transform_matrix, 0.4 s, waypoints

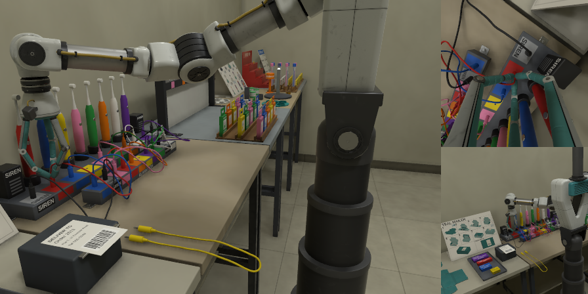R 674 16 72, 1 0 -100, 100 -1 1, 1, tips 0 -6 199, 7 4 198, -7 4 199. Base. Camera 45 644 391, 28 -91 -31, -96 -29 -1
matrix: 0.012 1.000 0.012 0.674 1.000 -0.012 -0.004 0.016 -0.004 0.012 -1.000 0.072; gripper: 0.001; thumb: 0.000 -0.006 0.199; index: 0.007 0.004 0.198; middle: -0.007 0.004 0.199
base: 0.000 0.000 0.000

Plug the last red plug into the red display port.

matrix: 0.012 1.000 0.000 0.672 1.000 -0.012 -0.005 0.015 -0.005 0.000 -1.000 0.064; gripper: 0.002; thumb: 0.000 0.006 0.195; index: -0.007 -0.004 0.193; middle: 0.007 -0.004 0.193
